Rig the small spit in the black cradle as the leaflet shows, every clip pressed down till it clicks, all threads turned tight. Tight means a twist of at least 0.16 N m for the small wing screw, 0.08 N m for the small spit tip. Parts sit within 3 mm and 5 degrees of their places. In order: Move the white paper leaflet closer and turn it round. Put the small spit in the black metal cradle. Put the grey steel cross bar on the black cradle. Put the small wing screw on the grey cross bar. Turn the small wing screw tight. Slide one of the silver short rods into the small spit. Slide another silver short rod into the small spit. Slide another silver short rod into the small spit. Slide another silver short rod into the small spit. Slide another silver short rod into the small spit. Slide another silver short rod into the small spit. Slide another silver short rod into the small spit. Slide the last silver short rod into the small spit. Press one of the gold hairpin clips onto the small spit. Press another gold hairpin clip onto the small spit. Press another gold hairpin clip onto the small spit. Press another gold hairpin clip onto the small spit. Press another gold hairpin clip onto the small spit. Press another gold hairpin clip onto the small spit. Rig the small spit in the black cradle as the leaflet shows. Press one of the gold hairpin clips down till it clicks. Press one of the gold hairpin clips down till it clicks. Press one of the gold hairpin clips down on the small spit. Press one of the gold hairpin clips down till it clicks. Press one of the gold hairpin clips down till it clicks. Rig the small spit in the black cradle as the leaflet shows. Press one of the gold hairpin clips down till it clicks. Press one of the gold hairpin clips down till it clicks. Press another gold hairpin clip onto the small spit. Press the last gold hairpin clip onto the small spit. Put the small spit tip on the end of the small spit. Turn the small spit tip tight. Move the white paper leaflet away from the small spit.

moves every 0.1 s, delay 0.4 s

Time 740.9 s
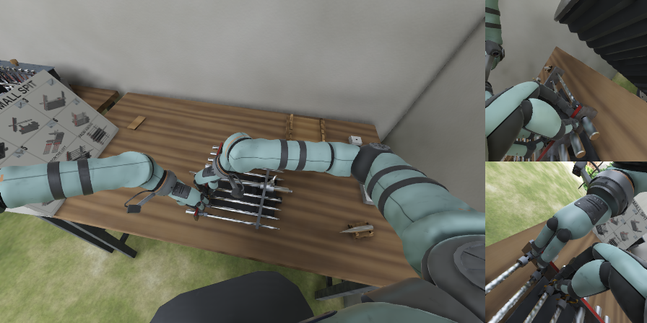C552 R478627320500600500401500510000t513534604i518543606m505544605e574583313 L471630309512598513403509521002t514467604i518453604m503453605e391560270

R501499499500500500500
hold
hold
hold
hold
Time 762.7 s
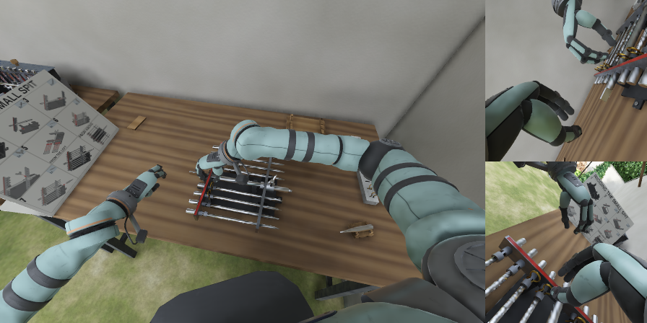C551 R479621328490599502402489515018t512524604i517555606m504554605e577580313 L443619324500579562456556429018t512476604i517446605m503445605e391606221

R501501499500500502500
hold
hold
hold
hold
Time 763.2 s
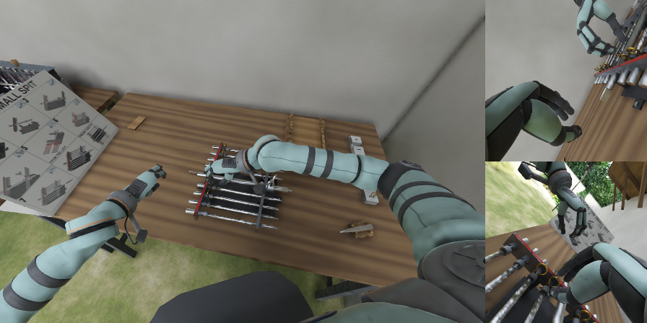C551 R483624327469595504406469512018t512524604i517555606m504554605e588587305 L443619324500579562456556429018t512476604i517446605m503445605e391606221

hold
hold
hold
hold
hold
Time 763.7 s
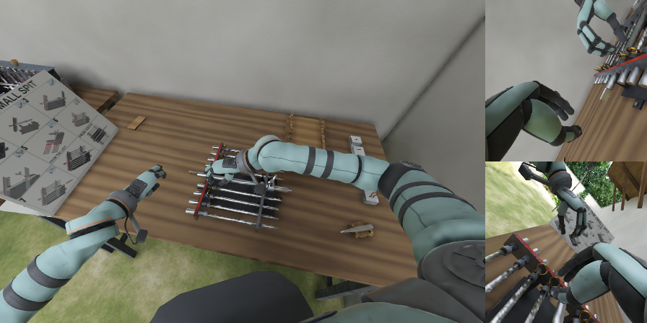C552 R483624327469595504406469511018t512524604i517555606m504554605e589587304 L443619324500579562456556429018t512476604i517446605m503445605e391606221

R500500498500504500500
R500501497500508500500
R499501497500510500500
R498500497500511500500
R499501497500510500500
R500501498501508500500
